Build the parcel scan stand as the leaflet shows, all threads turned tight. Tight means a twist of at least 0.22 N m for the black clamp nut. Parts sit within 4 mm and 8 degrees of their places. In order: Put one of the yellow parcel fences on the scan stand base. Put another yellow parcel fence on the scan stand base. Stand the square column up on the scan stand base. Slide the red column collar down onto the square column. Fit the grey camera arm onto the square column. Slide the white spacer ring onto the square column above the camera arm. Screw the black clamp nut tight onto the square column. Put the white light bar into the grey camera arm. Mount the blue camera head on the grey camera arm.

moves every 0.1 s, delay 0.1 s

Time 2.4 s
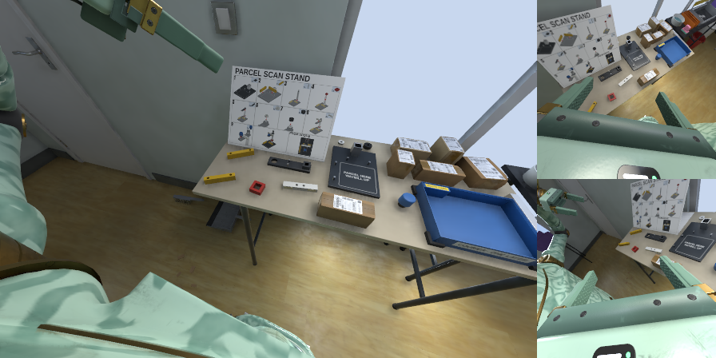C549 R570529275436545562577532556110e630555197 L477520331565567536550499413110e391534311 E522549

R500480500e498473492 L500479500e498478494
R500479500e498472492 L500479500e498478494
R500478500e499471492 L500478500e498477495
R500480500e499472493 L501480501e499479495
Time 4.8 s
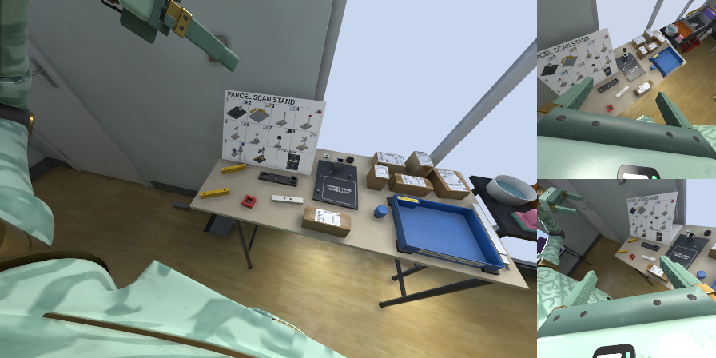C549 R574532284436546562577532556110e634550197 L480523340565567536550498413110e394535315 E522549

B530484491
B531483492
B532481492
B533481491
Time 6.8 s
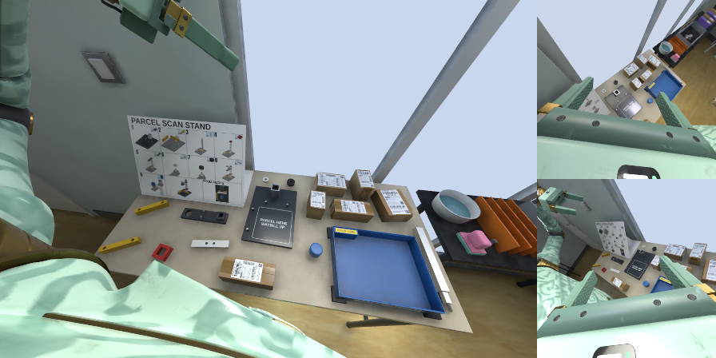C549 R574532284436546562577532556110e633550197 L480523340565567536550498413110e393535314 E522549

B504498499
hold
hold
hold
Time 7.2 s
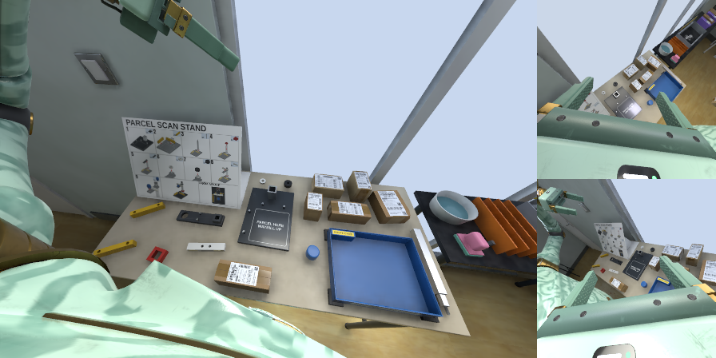C549 R574532284436545562577532556110e632550196 L480523340565567536550498413110e392535314 E522549

L500502501
L498510504499501501500
L495522509498502503500
L492535513497503505500e487507488
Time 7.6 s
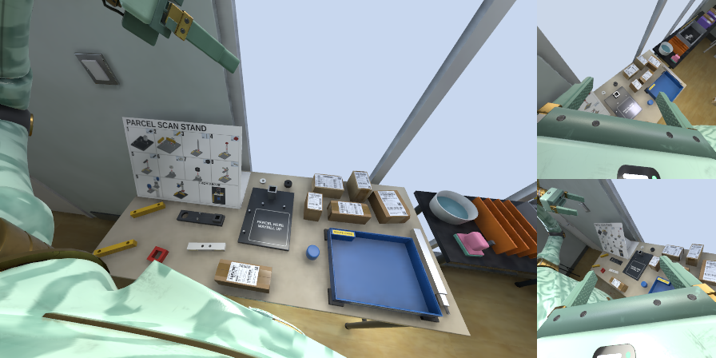C549 R574532284436545562577532556110e632550197 L480523341565568535550498413110e392535313 E522549

L488549516496504506500e482508482
L482562516495504507500e479509477
L475574513494504508500e478506473
L467584507493504509500e475501467
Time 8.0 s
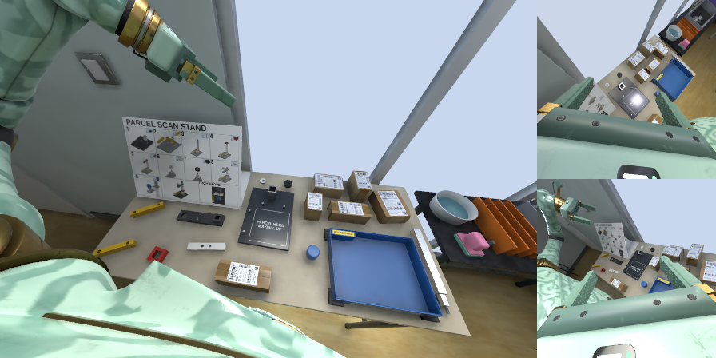C549 R574532284436545562577532556110e632550196 L475544347560575528545497411110e385539306 E522549

L457591499492504509500
L448593490492504509500
L438592480492503510500
L429585470493501511500
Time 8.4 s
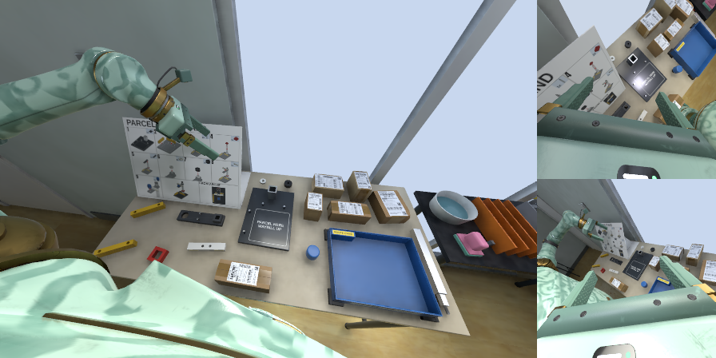C549 R574532284436545562577532556110e632550196 L458582347552584515539492408110e375537292 E522549

L421576460494500512500e490464467
L415563453495500514500e497459474
L412549449496501516500e503456481
L414534448497501517500e508456487
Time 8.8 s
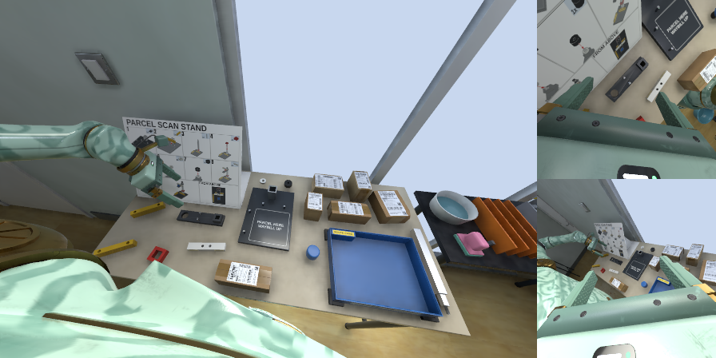C549 R574532284436545562577532556110e632550197 L431611334540592507539490409110e371523279 E522549

L418520450498502517500e512459493
L427508456498502516500e514463498
L437499462498503515500e514469501
L449494470498503513500e513475503
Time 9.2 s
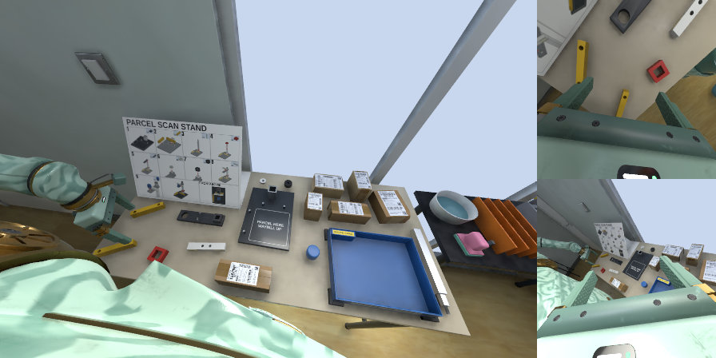C549 R574532284436545562577532556110e632550197 L392623311515599502539496408110e375506275 E522549

L464493479499502510500e511482504
L478495487499501506500e508490504
hold
L498499499
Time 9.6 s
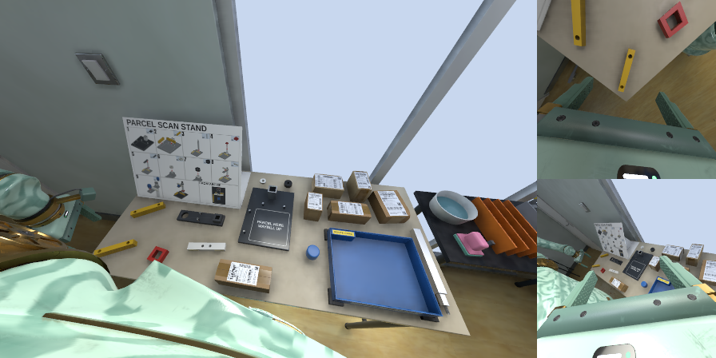C549 R574532284436545562577532556110e632550197 L377621301501600500536500407110e379498275 E522549

hold
L500500500
hold
L501500501501497500500
L501501501502493499500
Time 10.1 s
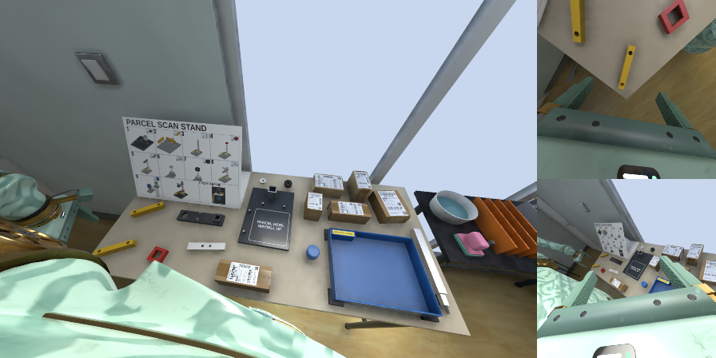C549 R574532284436545562577532556110e632550197 L375621300500600500536500407110e380498275 E522549

L501501501503488498500
L501502501504485498500
L502502501505483498500
L502502501505482498500
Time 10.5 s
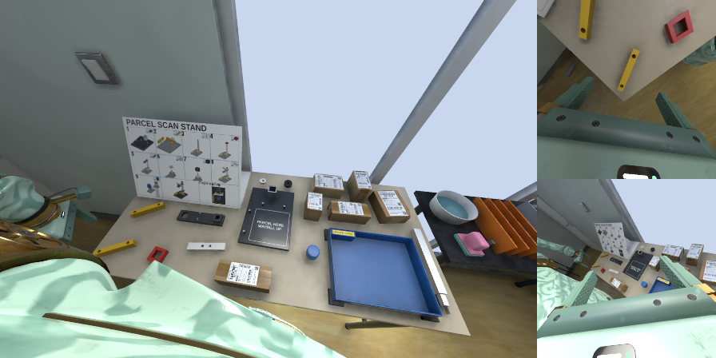C549 R574532284436545562577532556110e632550197 L376621301502600503547502412110e379498275 E522549

L502502502505481497500
L501502502505481497500
L501502502505481498500
L501502502504481498500
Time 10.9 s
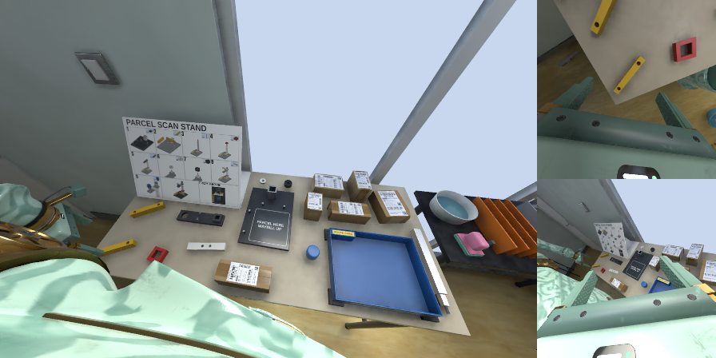C549 R574532284436545562577532556110e632550197 L376622302503599512571506430110e379498275 E522549

L501502502504481498500
L501502501505482498500
L501502501505482498500
L500502501505481499500
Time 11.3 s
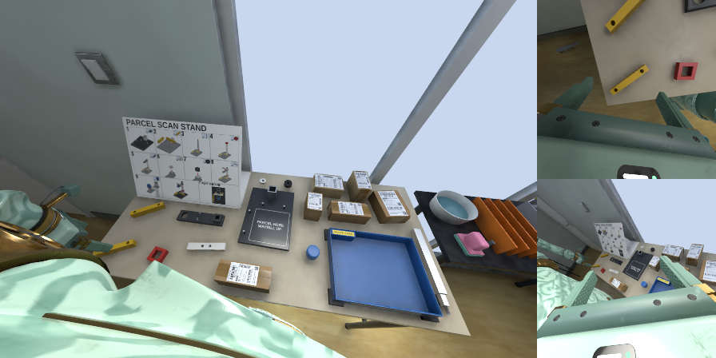C549 R574532284436545562577532556110e632550196 L377623302502598518586508449110e381498279 E522549

L500502501504481499500
L501502501504481499500
L501502502505481498500
L500502501505481499500
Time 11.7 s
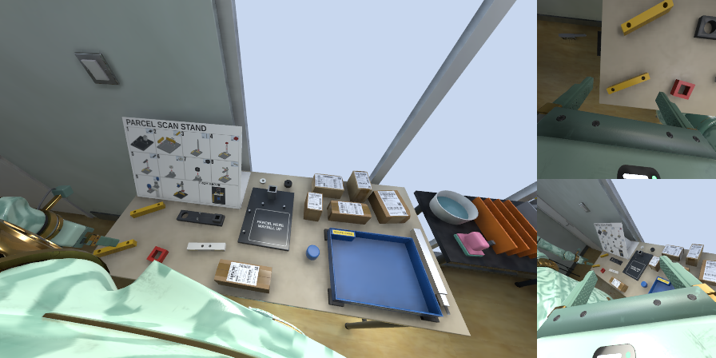C549 R574532284436545562577532556110e632550196 L377624303498597525596509475110e382499283 E522549

L500502501504482499500
L500502501504482499500
L500502501504481499500
L500502500504481500500
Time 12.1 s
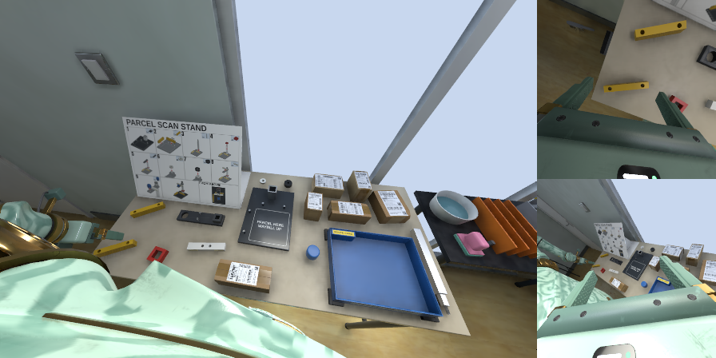C549 R574532284436545562577532556110e632550196 L377625304491595530600507506110e381501284 E522549

L500502500504481500500
L501502500504481500500
L500502501504481500500
L499502500504482500500
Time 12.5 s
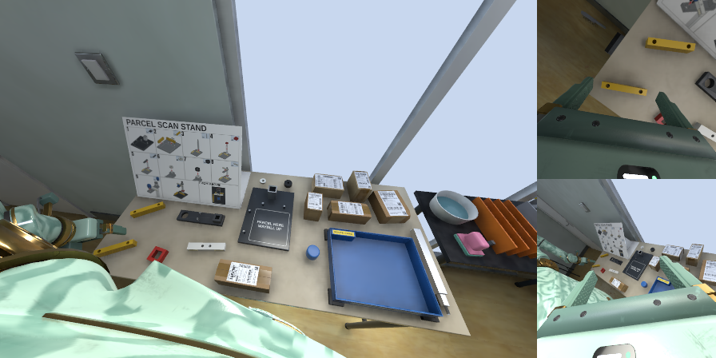C549 R574532284436545562577532556110e632550197 L377626304484593532595506530110e381503285 E522549

L500503500504482500500
L501503500504481500500
L500502500503481501500
L500502500503481501500
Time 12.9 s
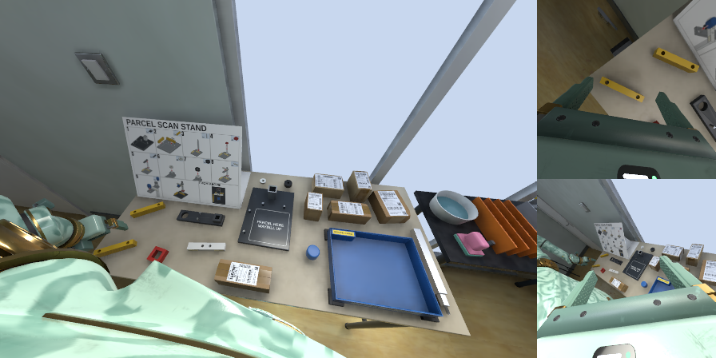C549 R574532284436545562577532556110e632550197 L377627304475591532584504555110e379506286 E522549

L500502500503481501500
L500502500503481501500
L500503499503481502500
L500503499503481502490
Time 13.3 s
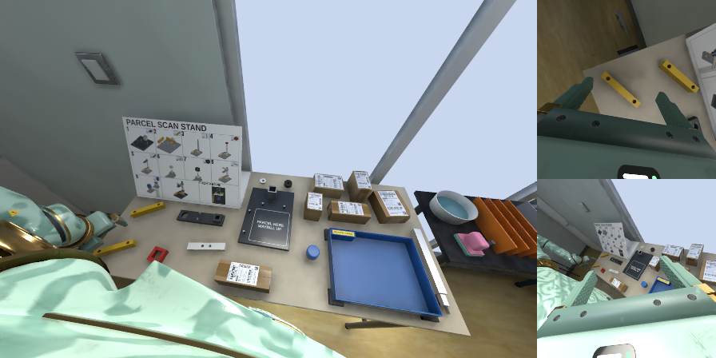C549 R574532284436545562577532556110e632550197 L377628304466590528565502576110e378509287 E522549

L500503499502482502500
L500502499502482503473
L500503499502481503500
L500503499502481503478
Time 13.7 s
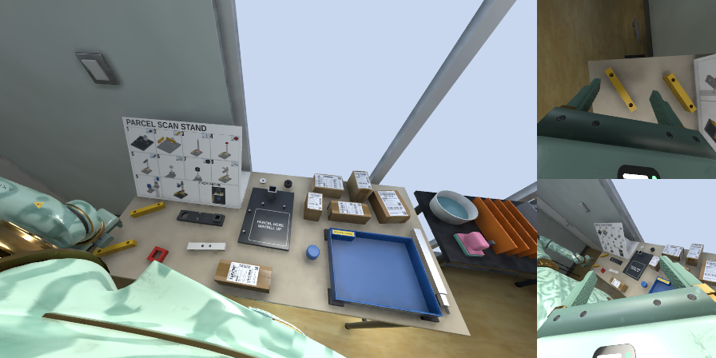C549 R574532284436545562577532556110e632550197 L377629304456588521543500591087e377514287 E522549

L501503498501481504500
L501502498500481504487
L501502498500481504500
L501503498500481504496
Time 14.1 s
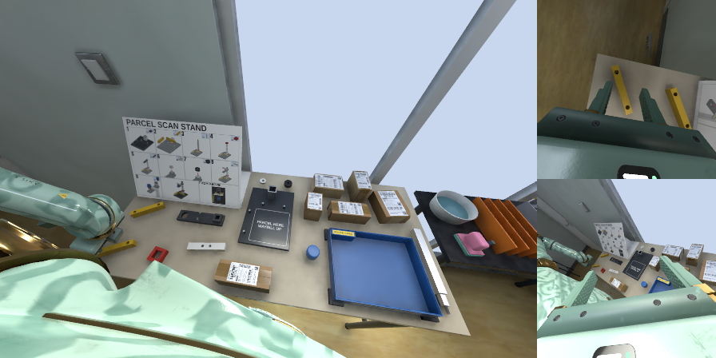C549 R574532284436545562577532556110e632550197 L377631303448585509516499599048e375520288 E522549

L501503497500481505500
L501503497499481505500
L501502498498482505500
L502502498498484505500
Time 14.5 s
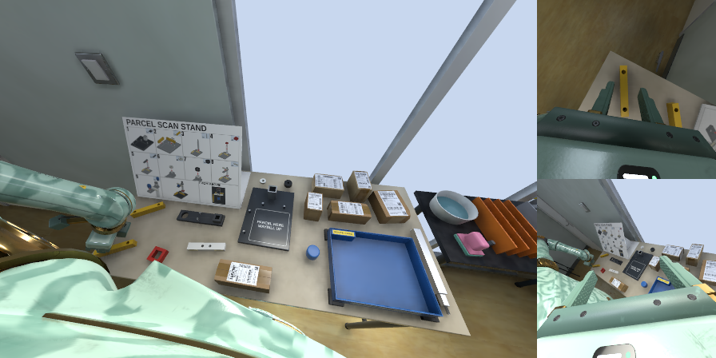C549 R574532284436545562577532556110e632550197 L378632302441581491485500599043e374527289 E522549

L502502498499487504500
L501501498499490502500
hold
L500500499500498501500
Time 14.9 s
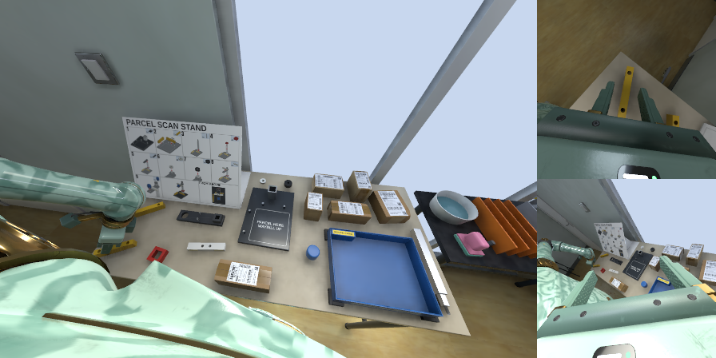C549 R574532284436545562577532556110e632550196 L378633302440577478466500594043e374534289 E522549

L500500500500500501500
hold
hold
L498509501500501500500
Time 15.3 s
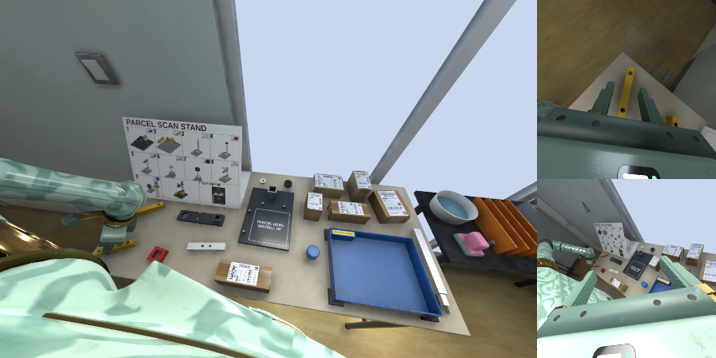C549 R574532284436545562577532556110e632550197 L378633302440576477464500593043e374534289 E522549

L497518502500502500500
L498522501
L499520501
L500518500501501500500
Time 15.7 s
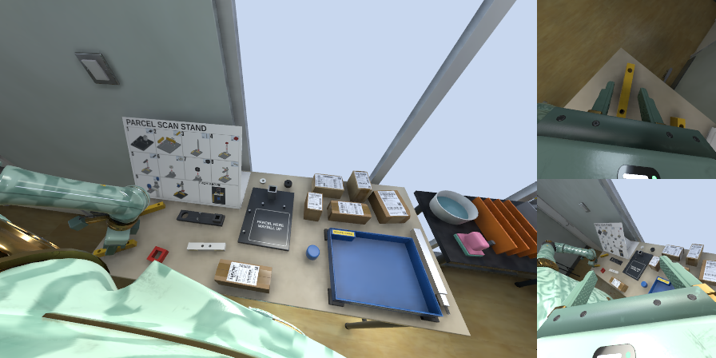C549 R574532284436545562577532556110e632550197 L378637302439576478466500594043e374540289 E522549

L500515500
L500509500
hold
hold
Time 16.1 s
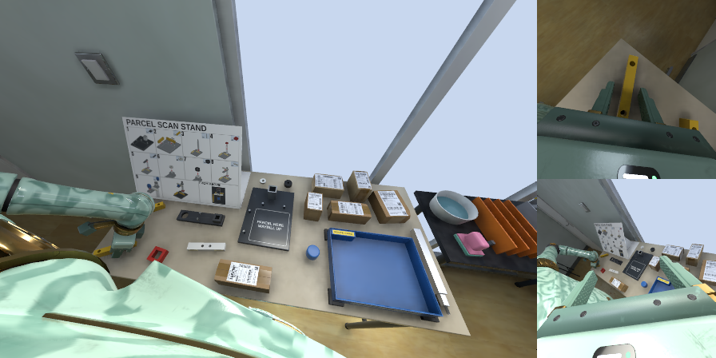C549 R574532284436545562577532556110e632550197 L378645302439577479467500594043e374546288 E522549

L500499500500500500460
L500499500500500500460
L500499500500500500460
hold
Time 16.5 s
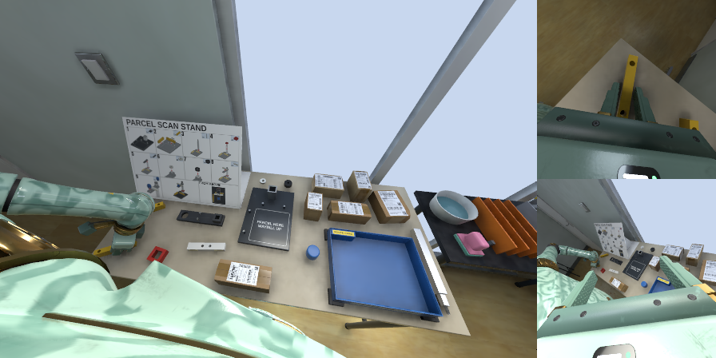C549 R574532284436545562577532556110e632550197 L377645302439577479467500594015e374546288 E522549

hold
L500500499
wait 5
L500488501500501499500
L499476502499503499500
L498469504498508497500
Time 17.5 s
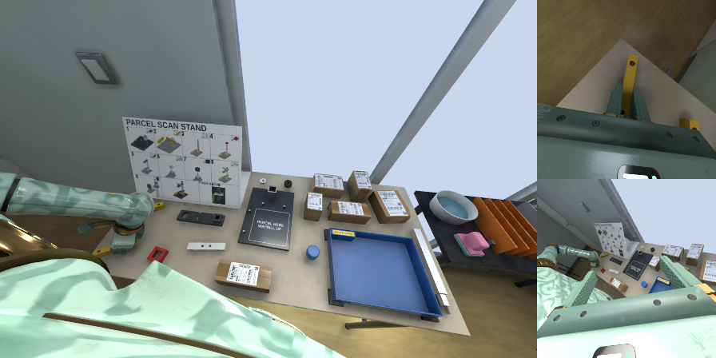C549 R574532284436546562577532556110e632550196 L378643302439577479467500595015e374544288 E522549

L497470507497514495500
L497474509497517494500
L498478509497518494500
L501482509497518494500
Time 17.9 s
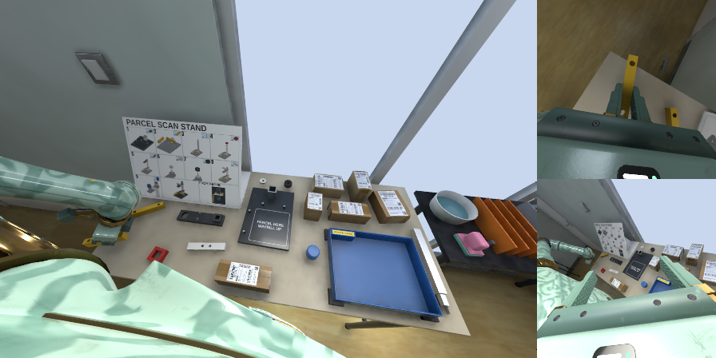C549 R574532284436545562577532556110e632550197 L377631305441580487484505599015e374528289 E522549

L504484509498518494500
L509486509498518494500
L513488508498519494500e502484494
L517492508499519495500
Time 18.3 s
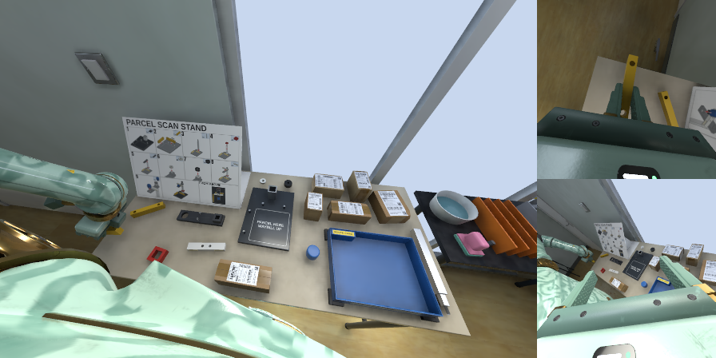C549 R574532284436545562577532556110e632550197 L378625309447585498511509599015e376517288 E522549

L519494508500519495500
L521497510500519496500
L523499512500519497500
L524503514501519499500
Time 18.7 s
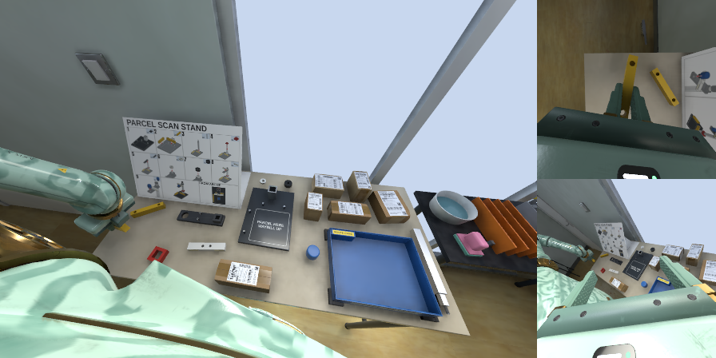C549 R574532284436545562577532556110e632550197 L386622313454588511539508592015e376514287 E522549

L526504515501519499500
L529506515502519499500
L532506514502519500500
L535507513503519500500
